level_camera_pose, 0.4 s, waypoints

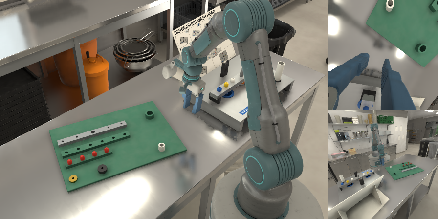R 104 902 1107, -4 100 5, -69 -7 72, 37. Base. Camera 1041, 0 64 77, 100 -1 0
R526725527496600505431493572037 B500500500

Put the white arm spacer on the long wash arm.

R500740500499600502430498572037
